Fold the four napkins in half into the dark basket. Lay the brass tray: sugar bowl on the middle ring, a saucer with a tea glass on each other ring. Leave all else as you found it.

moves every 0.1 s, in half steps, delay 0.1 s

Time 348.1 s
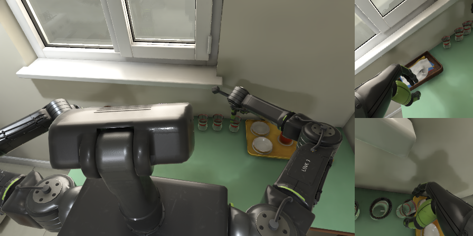C545 R558677428495600504559500581067t515506625i523588625m506588625r490540566l478539560e588619341 L420658398513599500476503403021t515471624i523435626m507435625r490460566l479461560e350614323

R501518496
R501522496
R501524496
R500524497
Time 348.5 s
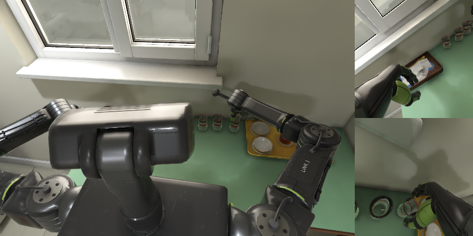C545 R559681428495600504559500581067t515506625i523588625m506588625r490540566l478539560e588621341 L420658398513599500476503403021t515471624i523435626m507435625r490460566l479461560e350614323

R500520497
R501516496
hold
hold
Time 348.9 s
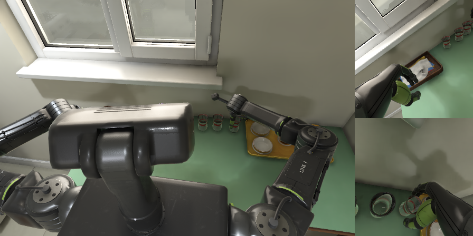C545 R559686428495600504559500581067t515506625i523588625m506588625r490540566l478539560e587623341 L420658398513599500476503403021t515471624i523435626m507435625r490460566l479461560e350614323

R501498498
hold
Rt500505500i500495500m500495500
hold
Ri500495500m500495500
Rt500504500i500495500m500495500
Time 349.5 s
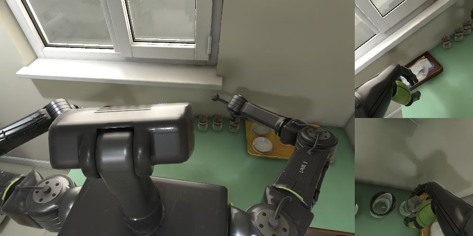C545 R559686428495600504559500581060t515509625i523584625m506585625r490540566l478539560e587623341 L420658398513599500476503403021t515471624i523435626m507435625r490460566l479461560e350614323

Rt500504500i500495500m500495500
Rt500504500i500495500m500495500
Rt500504500i500495500m500495500
Rt500504500i500495500m500495500
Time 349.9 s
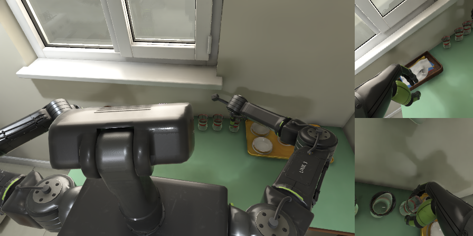C545 R559686428495600504559500581050t515513625i523579625m506579625r490540566l478539560e587623341 L420658398513599500476503403021t515471624i523435626m507435625r490460566l479461560e350614323

Rt500504500i500495500m500495500
Rt500504500i500495500m500495500
Rt500504500i500495500m500495500
Rt500501500i500495500m500495500
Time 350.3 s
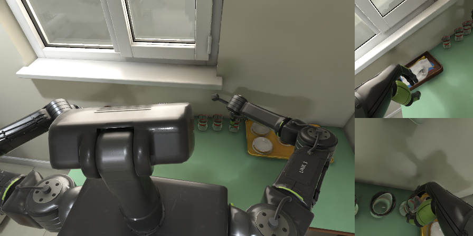C545 R559686428495600504559500581040t515518625i523573625m506573625r490540566l478539560e587623341 L420658398513599500476503403021t515471624i523435626m507435625r490460566l479461560e350614323

Rt500503500i500499500m500499500
Rt500508499i500498499m500498499r500500498l501500498
Rt501513498i500497499m500497499r500500497
Rt501513498i499495499m500495498r500500497l501500497
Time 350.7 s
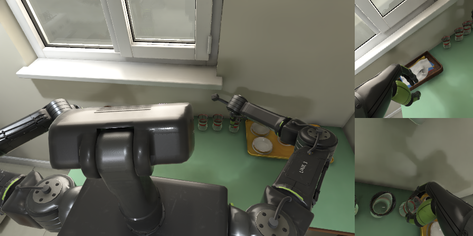C545 R559686428495600504559500581038t515518625i524571626m506571626r490540566l479539560e587623341 L420658398513599500476503403021t515471624i523435626m507435625r490460566l479461560e350614323

Rt501513498i499493499m500493498r500500497l501500497
Rr500500497
Rr500500497l501500498
Rr500500497l500500498
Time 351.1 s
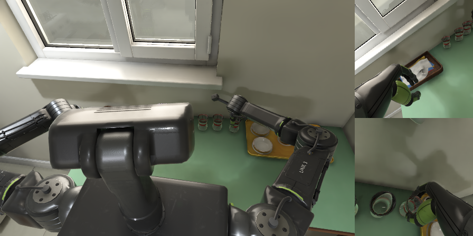C545 R559686428495600504559500581036t515520625i523571626m506571625r490540561l480539555e587623341 L420658398513599500476503403021t515471624i523435626m507435625r490460566l479461560e350614323

hold
R501494498r500501497l500500498
R501486498
R501476496
R501466496r499501498l500501499
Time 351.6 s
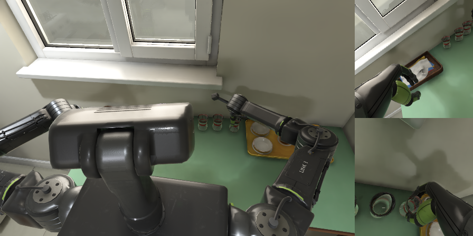C545 R559684428495600504559500581036t515520625i524571626m506571625r491541558l479539553e587623341 L420658398513599500476503403021t515471624i523435626m507435625r490460566l479461560e350614323

R507462495
R517462493500502500500
R528466490500504500500r500502499l500501499
R547468486499506502500
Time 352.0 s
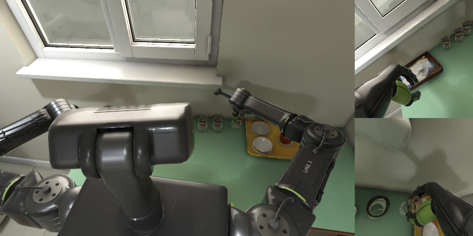C545 R561677427495600504559500580036t515520625i524571626m506571625r490541556l479540552e589619340 L420658398513599500476503403021t515471624i523435626m507435625r490460566l479461560e350614323

R566468483499508502500
R577474479500510500500
R584482478500508500500
R585488479500508500500
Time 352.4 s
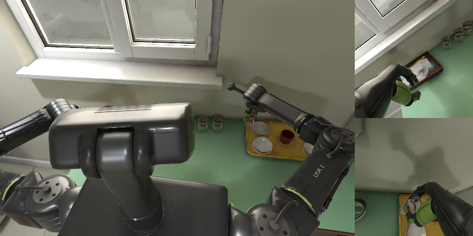C545 R575671423495600504564500577036t515520625i524571626m506571625r490543556l478541551e595617334 L420658398513599500476503403021t515471624i523435626m507435625r490460566l479461560e350614323

R584492480500508500500
R582494482500508500500
R585494482501508498500
R587496483501508498500
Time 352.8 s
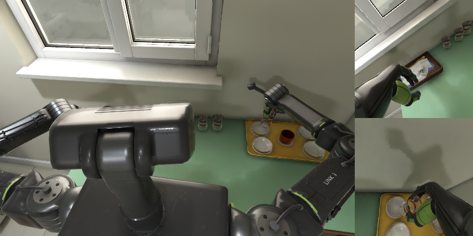C545 R593670419495600505569500573036t515520625i524571626m506571625r490543556l478541551e601616326 L420658398513599500476503403021t515471624i523435626m507435625r490460566l479461560e350614323

R588496484500506500500
R586496487500506500500
R584496489500508500500
R581498489500508500500
